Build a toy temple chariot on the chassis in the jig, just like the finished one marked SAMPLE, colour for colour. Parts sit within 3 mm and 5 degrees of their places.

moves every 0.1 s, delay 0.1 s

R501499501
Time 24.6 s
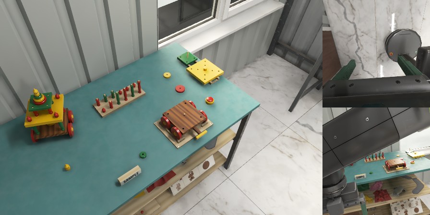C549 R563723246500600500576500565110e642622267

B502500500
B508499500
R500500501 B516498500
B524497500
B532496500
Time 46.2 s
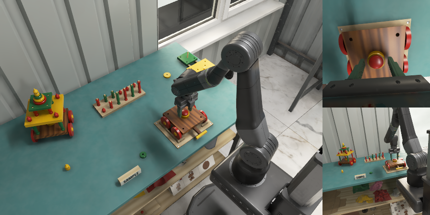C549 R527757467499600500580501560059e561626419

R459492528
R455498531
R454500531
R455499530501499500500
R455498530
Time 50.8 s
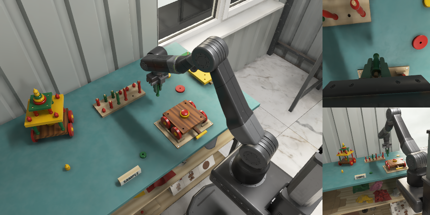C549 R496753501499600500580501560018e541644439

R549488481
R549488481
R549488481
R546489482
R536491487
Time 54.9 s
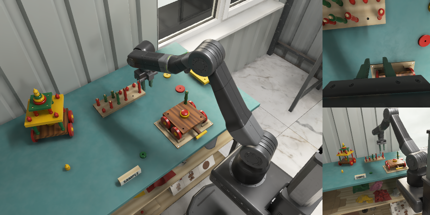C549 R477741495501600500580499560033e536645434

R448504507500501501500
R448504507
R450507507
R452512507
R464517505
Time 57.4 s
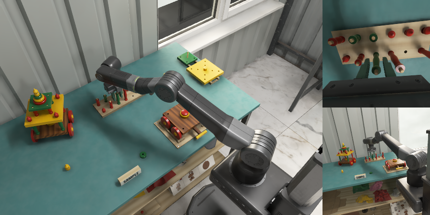C549 R438768501501600500580500559033e507687443

hold
R502499499500499501477
hold
R501499500500500500500
hold
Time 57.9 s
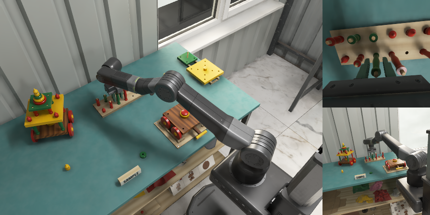C549 R439769501500600500580500560033e507687443

hold
hold
hold
hold
hold
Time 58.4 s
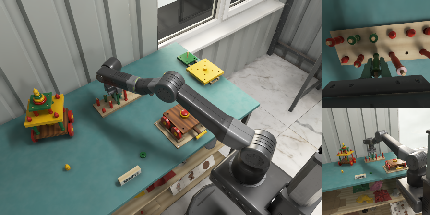C549 R438769501500600500580500560018e507688443

hold
R501498500
R501492500
R503485499
R512479495
R523477490
R535480485
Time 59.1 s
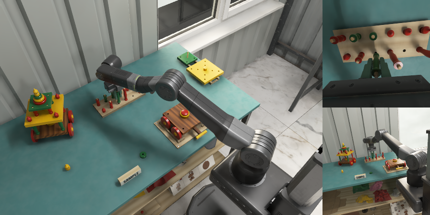C549 R441763500500600500580500560018e511677441

R543485481
R547487479
R547487479
R547488479
R547488479
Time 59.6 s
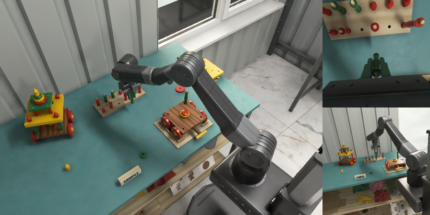C549 R462756490500600500580500560018e524655434

R547487479
R547487479
R547488479
R547488479
R546488479
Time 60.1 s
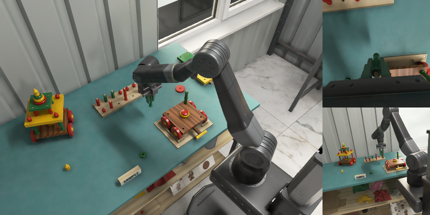C549 R487750478500600500580500560018e542637426

R543488480
R533491485
R522494490
R511497495
hold
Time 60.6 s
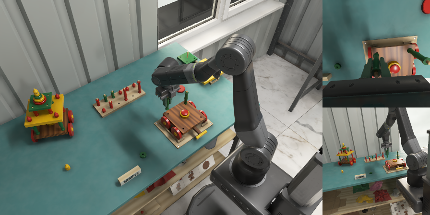C549 R506745469500600500580500560018e556628418

hold
R500500500
hold
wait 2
R500500499
hold
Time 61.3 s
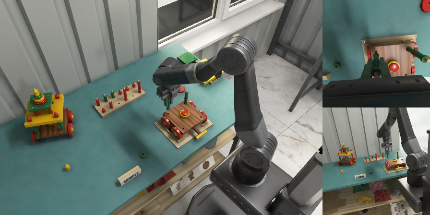C549 R507744469500600500580500560018e557627417

hold
hold
R501505499
R501511499
R501514499
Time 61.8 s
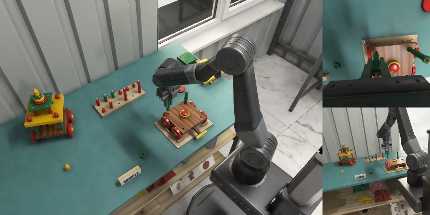C549 R507746469500600500580500560018e556628418

R501513500
R502511500
R502508499
R501506499
R501505499
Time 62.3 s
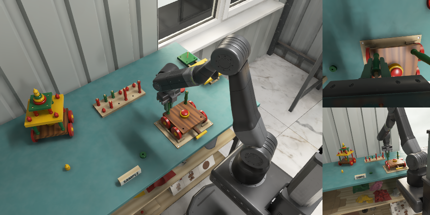C549 R507753469500600500580500560018e553630420

R501503500
hold
hold
R501500499501500500512
hold
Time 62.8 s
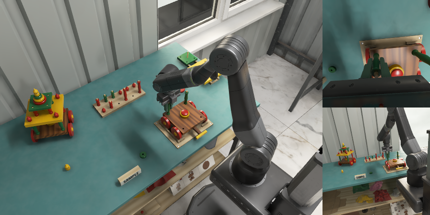C549 R507754469500600500580500560018e552630420

hold
hold
hold
hold
R501494500
R501485500
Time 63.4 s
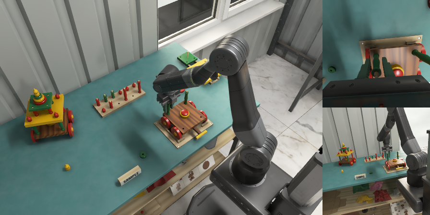C549 R507754469500600500580500560030e552630420

R498475503500500500503
R494468509
R485474520
R475490533
R468503542
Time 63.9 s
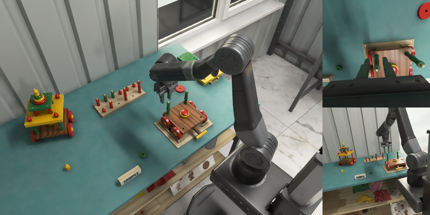C549 R500742478500600500580500560033e552630422

R467507545
R467506544500500501500
R467506544
R467506543
R468506543
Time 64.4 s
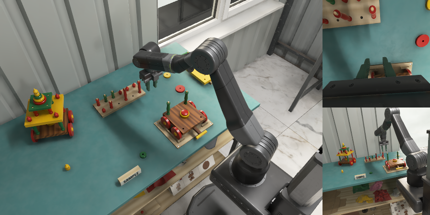C549 R484745500500600500580500560033e540643435

R468506544
R468506544
R474509535
R485513521
R493511508
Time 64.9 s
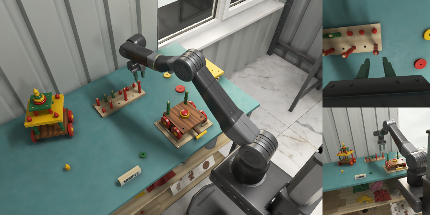C549 R468751522500600499580500560033e525669452

R498504502
hold
hold
hold
R501508499
R501518499
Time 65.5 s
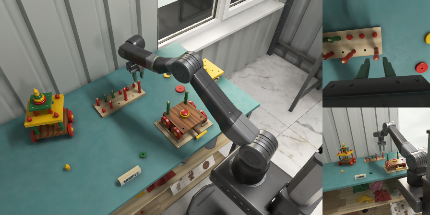C549 R467752523500600500580500560033e524671453

R500528500
R500532500
R501529499
R501521499
R501511499
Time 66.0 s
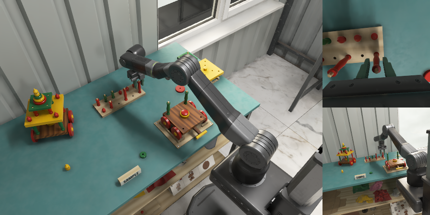C549 R467767523500600500580500560033e522676455

hold
hold
R501499500500500500477
hold
hold
hold
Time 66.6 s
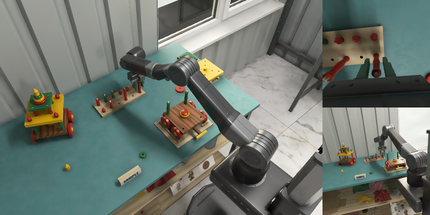C549 R467769523500600500580500560027e521677455

hold
hold
R501497499
R501491499
R501484497
R503480485
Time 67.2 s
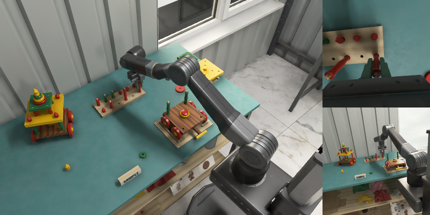C549 R467767523500600500580500560018e522676455

R506479471
R508481458
R510486450
R511489446
R512489445
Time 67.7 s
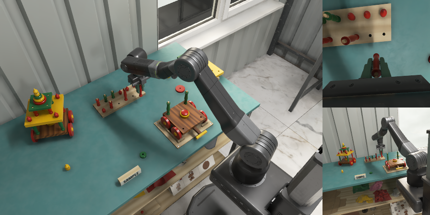C549 R471757500500600500580500560018e528655440

R514488447
R518488449
R524488451
R529487453
R535487458
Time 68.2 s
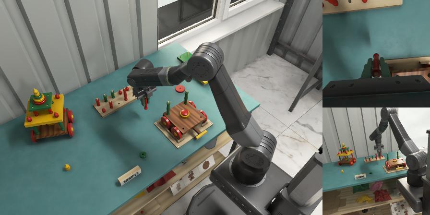C549 R480752475500600500580500560018e536642426

R540488463
R544488467
R547488471
R549489474
R549489476
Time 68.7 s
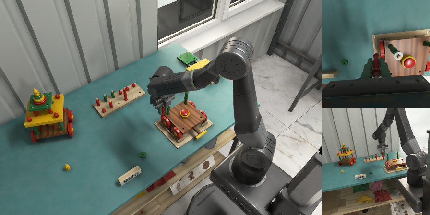C549 R502746456499600500580500560018e554627412

R549489476
R547491478
R534500484
R518508492
R506508497
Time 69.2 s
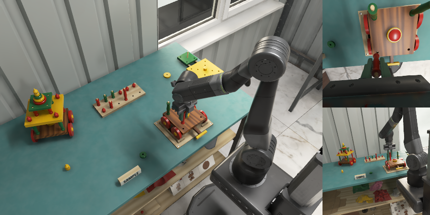C549 R524743445499600500580500560018e575620402

hold
hold
hold
R501505500
R501511501
R500515501
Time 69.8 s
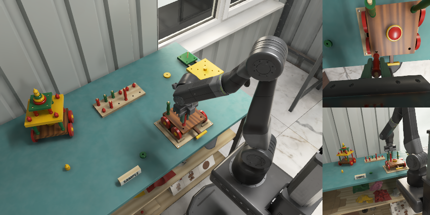C549 R525746445500600500580500560018e574620403

R500515501
R501512500
R501508500
R501506500
R500506500
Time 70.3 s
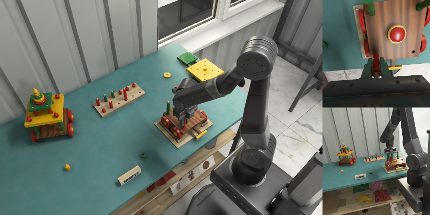C549 R525753445500600500580500560018e568622406

hold
R501501499
hold
hold
R501500500500500500512
hold
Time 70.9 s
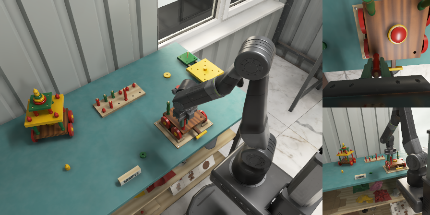C549 R525754445500600500580500560018e567622406

hold
hold
hold
hold
R500498500
R500491500
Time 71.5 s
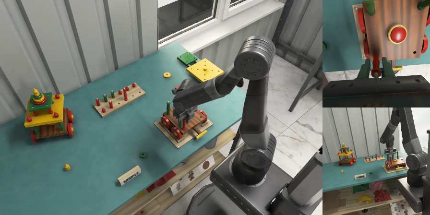C549 R525754445500600500580500560030e566622407

R500481500
R501467499
R499457501500500500503
R488463507
R474477515
